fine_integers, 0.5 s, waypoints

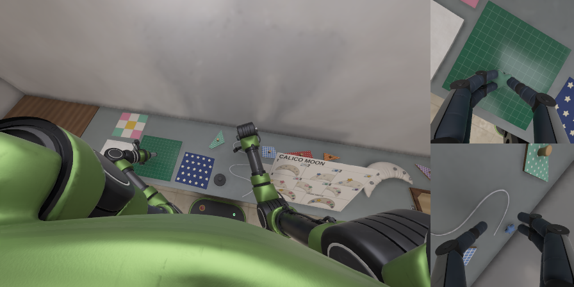R 517 -73 70, 45 13 -88, 63 65 42, 51, tips 0 -34 145, 12 34 147, -12 34 147. L 328 436 82, 32 15 -93, 42 -91 0, 14, tips 0 16 145, 12 -15 146, -12 -15 146. Base. Head 11 64. Camera 93 13 895, 43 8 -90, 19 -98 0
51730,-7303,7008,10885,25056,4378,5143,0,-3445,14506,1151,3408,14661,-1151,3408,14661,32822,43630,8231,-29448,-6421,-5442,1414,0,1633,14511,1152,-1517,14644,-1152,-1464,14628,0,0,0,1932,11188

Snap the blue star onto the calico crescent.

56624,-8996,6208,3614,28688,1116,5193,0,-3471,14509,1152,3446,14714,-1152,3446,14713,32837,43634,8224,-29444,-6417,-5439,0,0,326,14011,1152,-285,14154,-1152,-363,14225,1,9,1,1932,11188
